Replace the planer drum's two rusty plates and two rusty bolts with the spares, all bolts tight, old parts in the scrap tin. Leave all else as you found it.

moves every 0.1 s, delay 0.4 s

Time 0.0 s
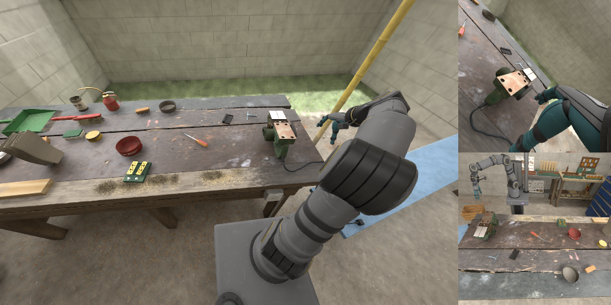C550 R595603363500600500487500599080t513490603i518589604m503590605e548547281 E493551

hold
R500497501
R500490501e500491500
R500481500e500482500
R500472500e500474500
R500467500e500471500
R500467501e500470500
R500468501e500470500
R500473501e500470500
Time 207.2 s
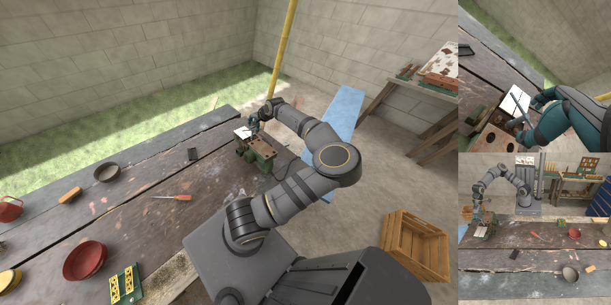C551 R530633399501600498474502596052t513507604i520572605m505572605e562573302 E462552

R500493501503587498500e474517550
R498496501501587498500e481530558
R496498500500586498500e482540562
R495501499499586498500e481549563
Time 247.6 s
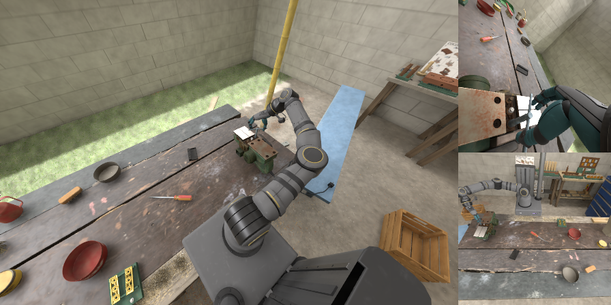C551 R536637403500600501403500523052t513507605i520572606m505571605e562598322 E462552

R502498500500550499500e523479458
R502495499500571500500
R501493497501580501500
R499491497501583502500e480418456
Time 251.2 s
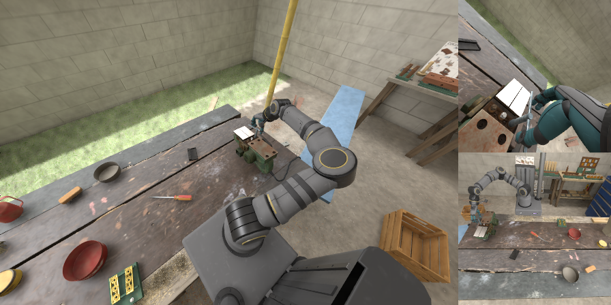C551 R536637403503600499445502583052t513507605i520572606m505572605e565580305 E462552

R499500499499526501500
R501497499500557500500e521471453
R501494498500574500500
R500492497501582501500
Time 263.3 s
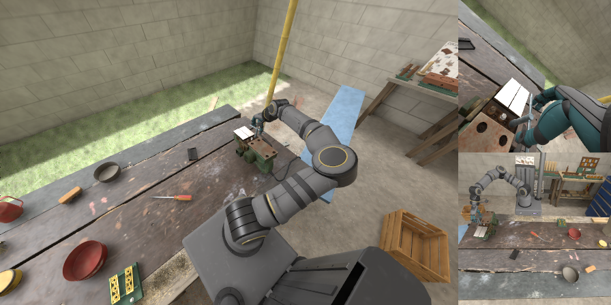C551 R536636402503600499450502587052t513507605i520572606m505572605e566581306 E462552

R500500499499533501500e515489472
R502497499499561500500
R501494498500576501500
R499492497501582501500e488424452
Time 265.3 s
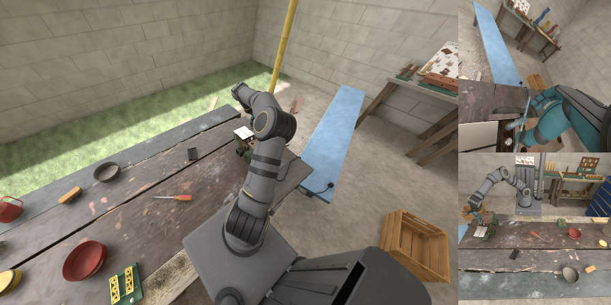C551 R537632402498600502597502476052t513507605i520572606m505572605e528569330 E462552

hold
hold
hold
R501499500500475500500
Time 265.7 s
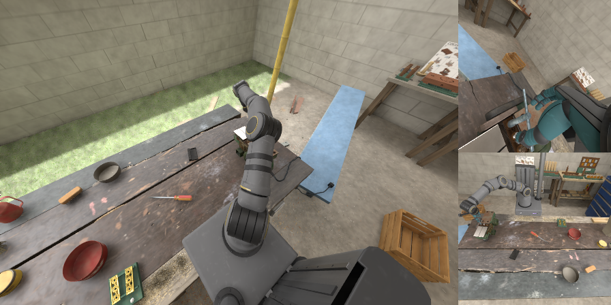C551 R536636401500600501581501441052t513507605i520572606m505572605e525579337 E462552

R502499500500450500500
R502499499500429499500e518448455
R502499499500420499500
R501499499500417499500
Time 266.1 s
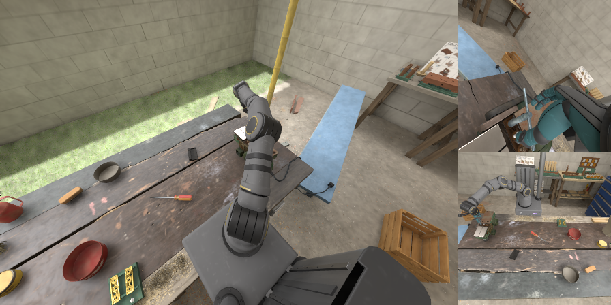C551 R535637401500600501581501441052t513507605i520572606m505572605e525579337 E462552

R500499499499415499500e519461442
R500500499499415499500
R500501499499415499500e529484452
R500501500500417500500
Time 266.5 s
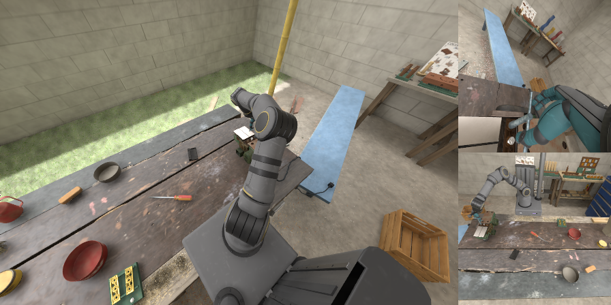C551 R537637402499600501600500506052t513507605i520572606m505572605e530567327 E462552

R500500502501419500500e565525468
R501497504502420501500
R502495505503421501500
R503493505503420502500
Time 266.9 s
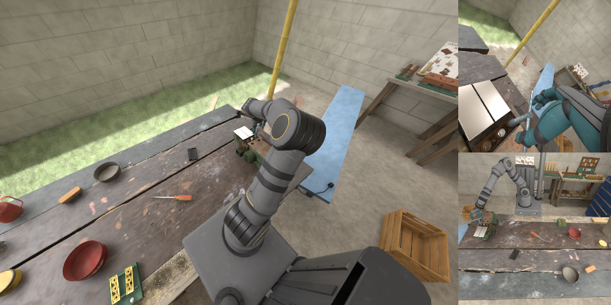C551 R537637401500600498559502581052t513507605i520572606m505572605e536556311 E462552

R503495504502418503500
R502498503501416503500
R499501502500415503500e492567559
R497502500500431503500
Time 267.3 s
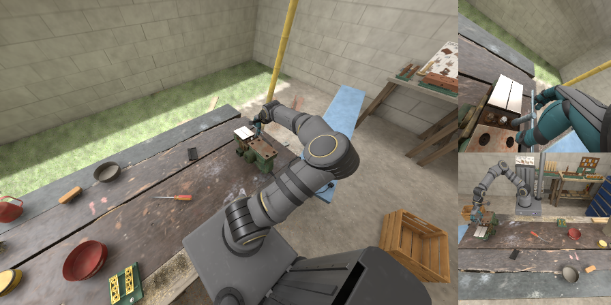C551 R536637402502600498479503598052t513507605i520572606m505572605e556567304 E462552

R496503499499456503500
R498502498499495502500
R500500499499533501500
R502497498499561501500
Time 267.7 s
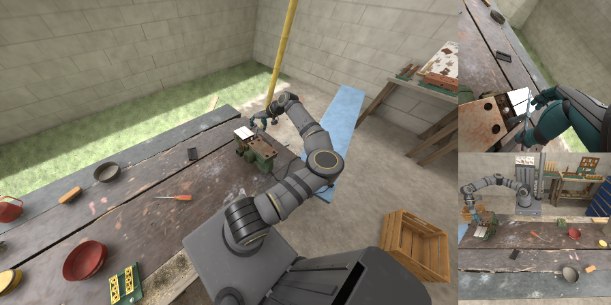C551 R537636403503600501413502548052t513507605i520572606m505572605e567592313 E462552

R501494498500576501500e510445445
R500492497501583502500e488424452
R499492496501585502500e457407467
R498494496501585502500e426403486
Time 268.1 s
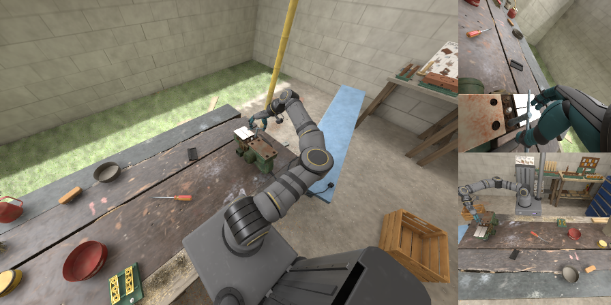C551 R536636403501600501410501543052t513507605i520572606m505572605e565597318 E462552

R499495496501585501500e409416502
R499494497502585500500e412442515
R501492499503586499500e430471526
R501491500504586498500e452495536
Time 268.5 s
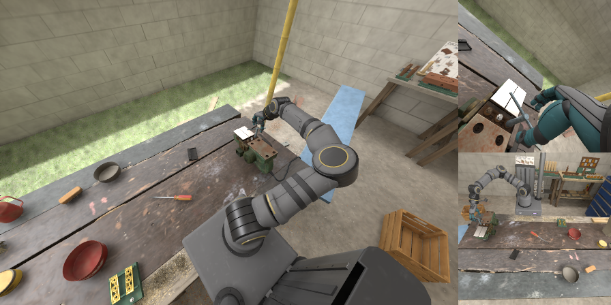C551 R537634402502600498472502596052t513507605i520572606m505572605e564577304 E462552

R500492501504587497500e468513546
R498495501502586497500e476528555
R497498500501586497500e479540560
R496501499499586498500
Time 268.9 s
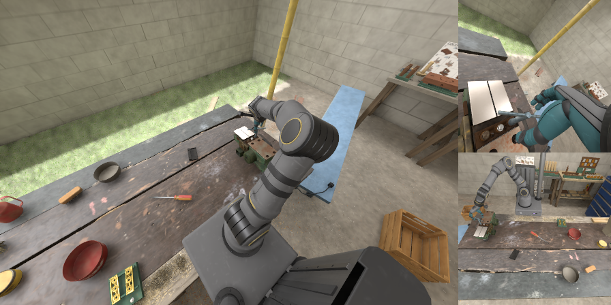C551 R536634401498600497556504583052t513507605i520572606m505572605e540556307 E462552

R495503499498585498500
R494508498498568499500
R495514498498543499500
R497514498499504499500e500508506
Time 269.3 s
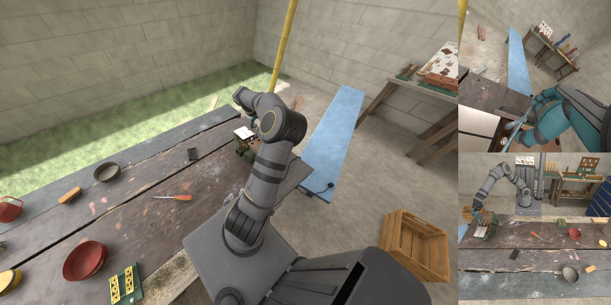C551 R537632401498600501600502509052t513507605i520572606m505572605e531561321 E462552

R500509499499467499500e511478482
R501504499500439499500e518456462
R501501499500424499500e519448450
R501500499500417499500
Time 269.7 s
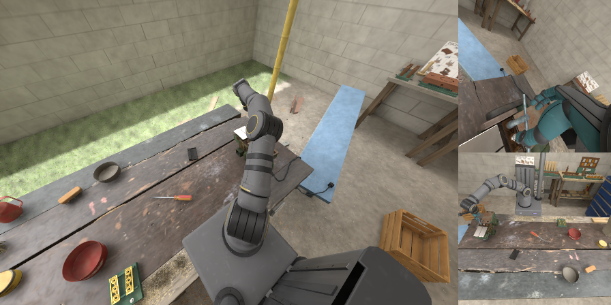C551 R536635401499600501583501445052t513507605i520572606m505572605e525576336 E462552

R501499499499415499500
R500500499499414499500e519467443
R500500499499415500500
R500501500500416500500e539495457
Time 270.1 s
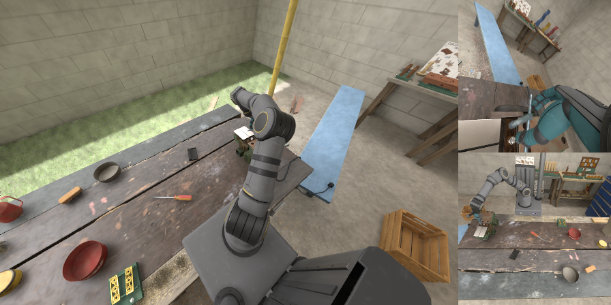C551 R536637401500600501600500499052t513507605i520572606m505572605e529568329 E462552

R500500501500419500500
R500498503501420500500
R501496505502421501500e589573484
R503494506503420502500
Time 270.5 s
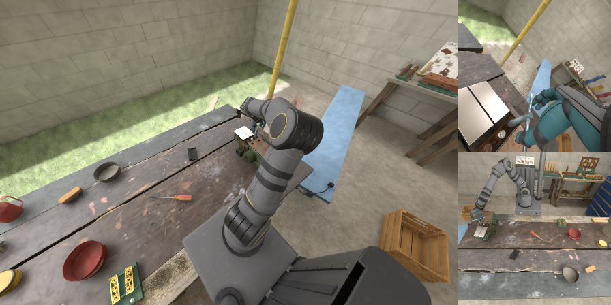C551 R537637401500600499564501577052t513507605i520572606m505572605e535557312 E462552

R504494505503418503500
R503496503502416503500
R500500502501415503500
R498502500500425503500
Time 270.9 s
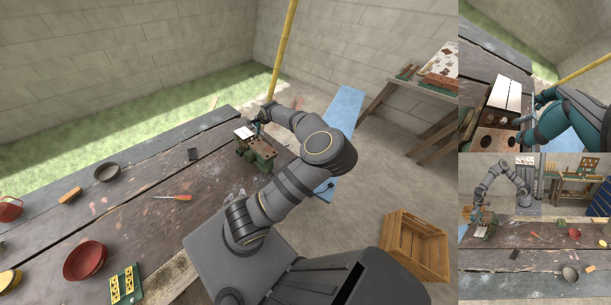C551 R536638402502600497486503599052t513507605i520572606m505572605e554565304 E462552

R497502500500448503500
R497502499499471503500
Re492508512
hold
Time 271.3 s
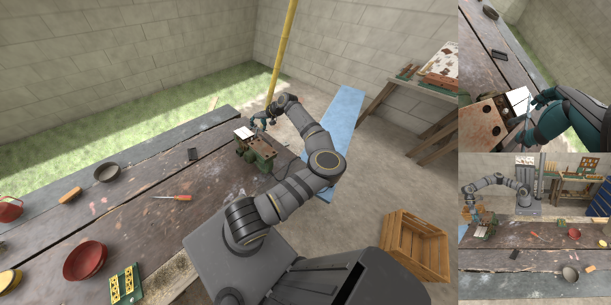C551 R537636403503600500416502554052t513507605i520572606m505572605e567591311 E462552

hold
hold
hold
R500499500500525499500
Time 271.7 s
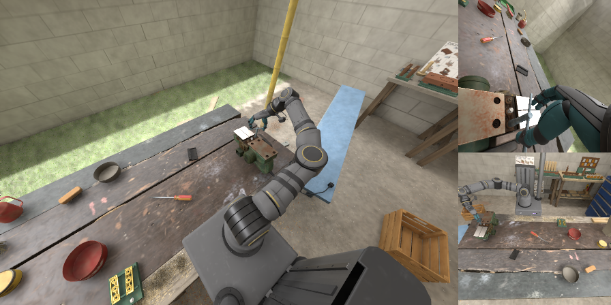C551 R536636403500600501402499522052t513507605i520572606m505572605e562597322 E462552

R501498500500550499500e524479456
R502495498500571499500
R501492497501580501500
R499491497502583501500e479417455
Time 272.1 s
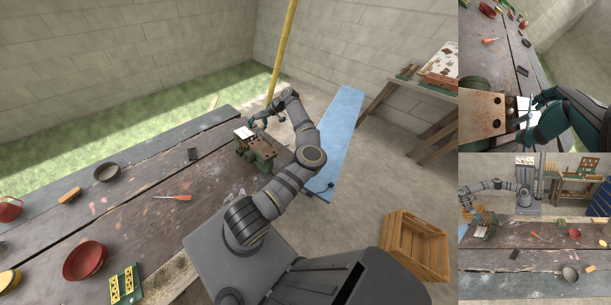C551 R536636403500600500402500522052t513507605i520572606m505572605e562598322 E462552

R498493496502584502500e447404472
R498495496501585502500e420406491
R499495496502585501500e408424506
R500493497503585500500e417451518
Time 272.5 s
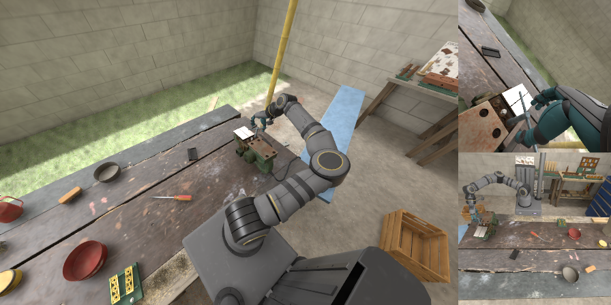C551 R537635403502600499439502579052t513507605i520572606m505572605e567588309 E462552

R501491499504586499500e437479528
R500491500504586498500e457501539
R499493501503586497500e471518550
R498496500501586497500e477531558
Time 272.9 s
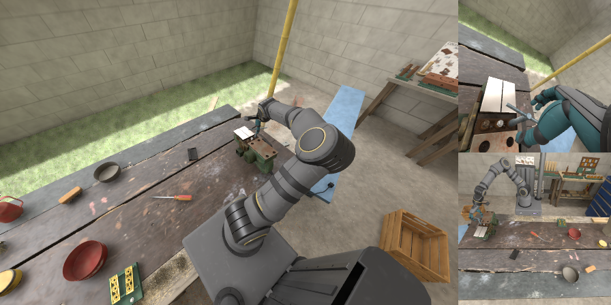C551 R536635401500600496521504598052t513507605i520572606m505572605e550561304 E462552

R496499500499586497500e479544562
R495502499499586498500e478554562
R494505499498581499500
R495510498498561499500
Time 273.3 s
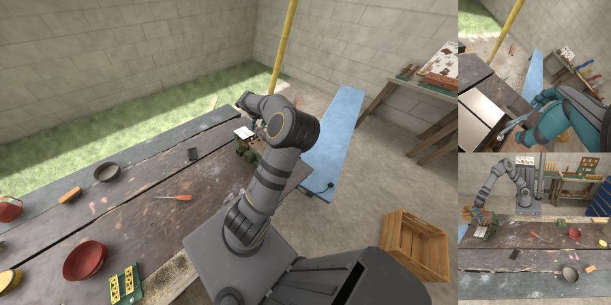C551 R537632401498600500589502545052t513507605i520572606m505572605e534557313 E462552

R496514498498532499500
R498513498499492499500
R500508498499457499500e512469475
R502503499500433499500e518452457
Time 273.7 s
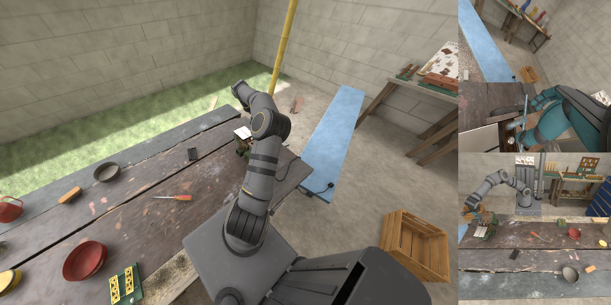C551 R536632402499600502592502460052t513507605i520572606m505572605e528571331 E462552

R502500499500421499500
R501500499500416499500
R501500499499415499500e518460442
R500500499499415499500
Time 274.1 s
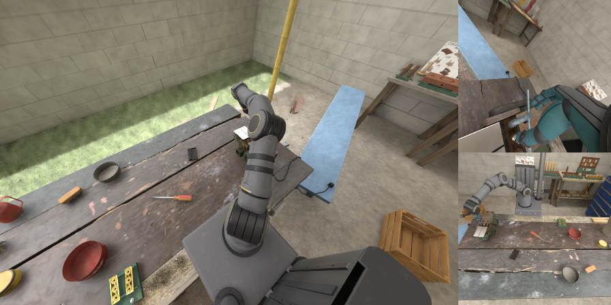C551 R536636401500600501594500465052t513507605i520572606m505572605e526575334 E462552

R500500499499415500500e529484452
R499500500500416500500
R500500502501417500500e569527468
R501497504502418500500
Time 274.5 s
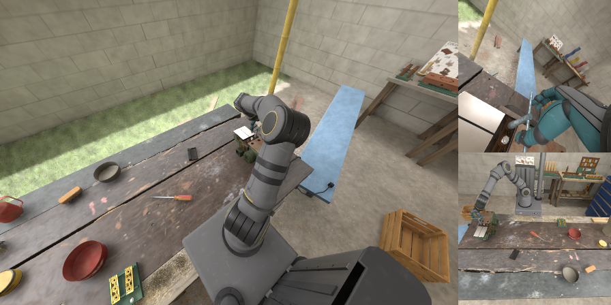C551 R537636402500600500588500548052t513507605i520572606m505572605e532560319 E462552

R503495506503419501500
R504493506503418502500
R503494504502417503500
R502497503501415503500
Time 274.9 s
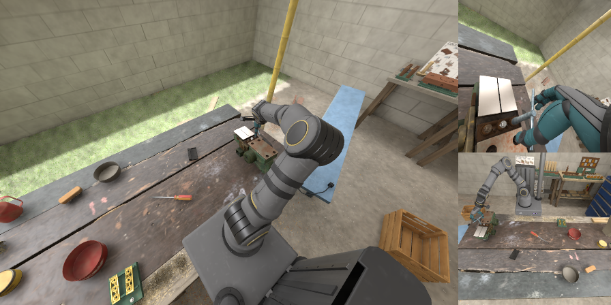C551 R536638401501600497519503598052t513507605i520572606m505572605e543557306 E462552

R499500501500416503500e489562560
R497502500500433503500
R497503499500459503500
R498502498499500502500
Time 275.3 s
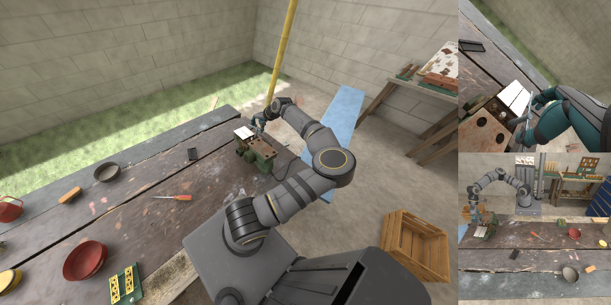C551 R536636403503600499439503580052t513507605i520572606m505572605e566582306 E462552

R500500499499537501500e517488469
R502496498499564501500
R501493498500577501500
R500491497501582501500
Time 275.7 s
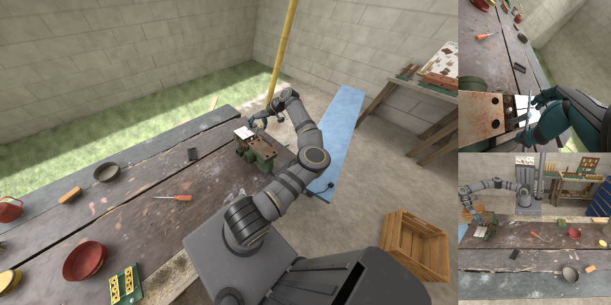C551 R536636403501600501403500526052t513507605i520572606m505572605e563597320 E462552

R498492496501584501500e453404469
R498495496501584501500e424403487
R499495496502585501500e409420503
R500494498503585500500e414446515
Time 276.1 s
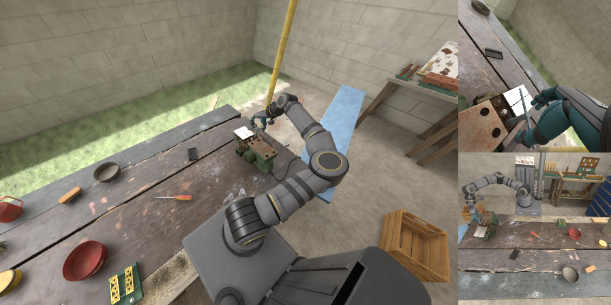C551 R537635403502600499435502576052t513507605i520572606m505572605e567590310 E462552

R501491499504586499500e433474526
R501491500504586498500e454497537
R500493501503587497500e469514547
R498496501502586497500e477529556
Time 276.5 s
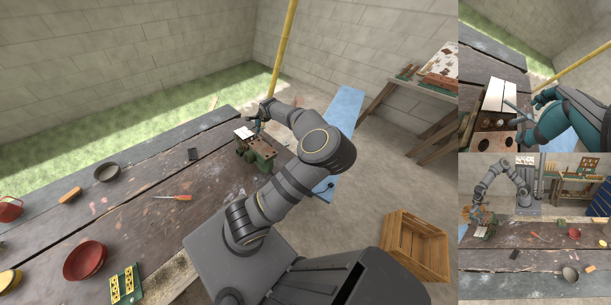C551 R536634401500600496517504599052t513507605i520572606m505572605e551562304 E462552

R496498500500586497500e479541561
R495501499499586498500e478551562
R495504499498584499500e476560560
R495509498498566499500e480553546
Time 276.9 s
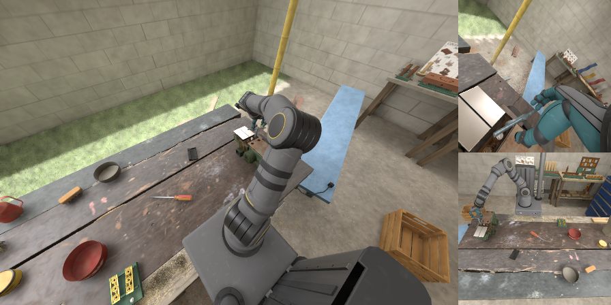C551 R537632401498600500587502549052t513507605i520572606m505572605e534557313 E462552

R495514498498541499500e487539529
R496513498e494522515
hold
R499504499
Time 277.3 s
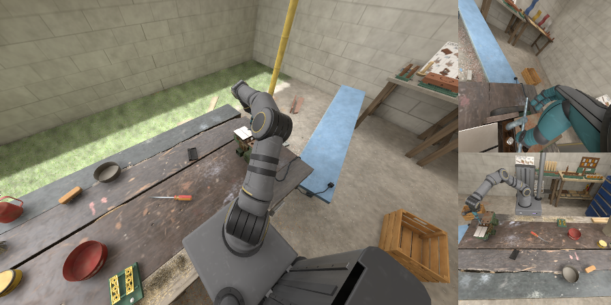C551 R536633402499600502593502464052t513507605i520572606m505572605e528570330 E462552

hold
hold
hold
R501500500500476500500
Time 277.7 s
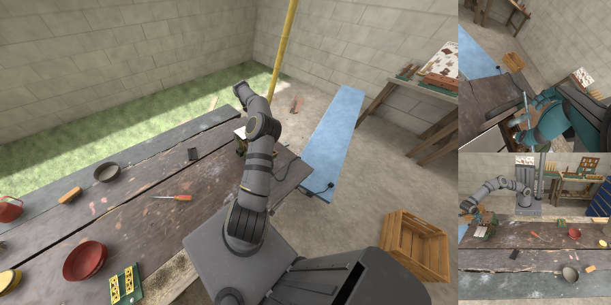C551 R535636401500600500581500442052t513507605i520572606m505572605e525579337 E462552

R502500500500451500500
R502499500500430499500e518448455
R502499499500420499500
R501499499500416499500
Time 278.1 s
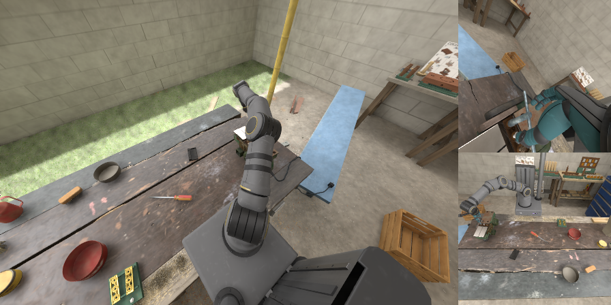C551 R535636401500600500581500442052t513507605i520572606m505572605e525579337 E462552

R500499499500415499500e519460441
R500500499499415499500
R500500499499415500500
R500501500499416500500e544501460
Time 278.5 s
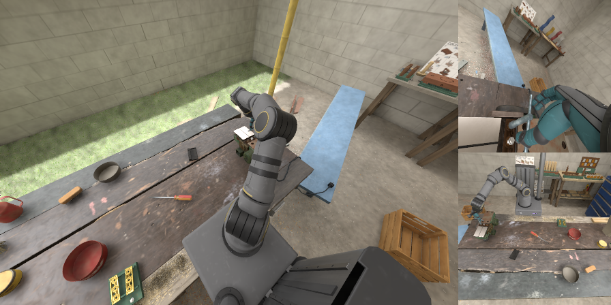C551 R537636402500600501600500505052t513507605i520572606m505572605e529567327 E462552

R500500502501417501500
R501498504502418501500
R503494505503419502500
R504493506503419502500e574597504
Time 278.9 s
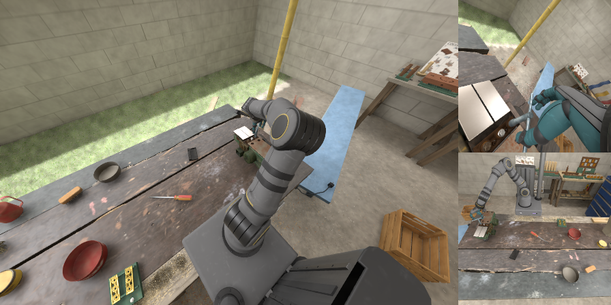C551 R537637401500600498559502581052t513507605i520572606m505572605e536556311 E462552

R503494505503417503500e547596524
R502498503501416503500e517583543
R499501501500416503500
R497503500500434503500
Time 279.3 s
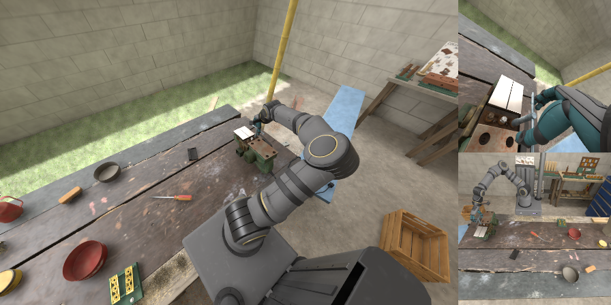C551 R536637402502600497477503597052t513507605i520572606m505572605e556567304 E462552

R497503499
R498501499500499502500
R500499498499536501500e517487468
R501496498499564500500
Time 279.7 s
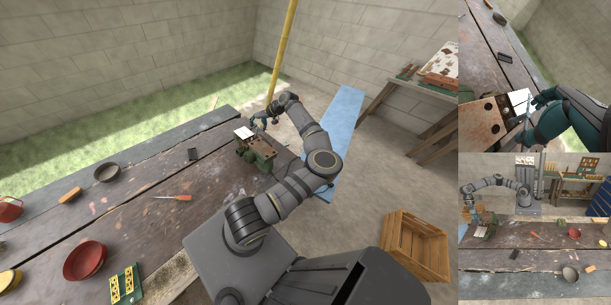C551 R537636403502600500412502547052t513507605i520572606m505572605e567593313 E462552

R501494497500578500500
R500492497501583501500e485421453
R499493496501584501500e454406468
R498494496502584502500e424405487
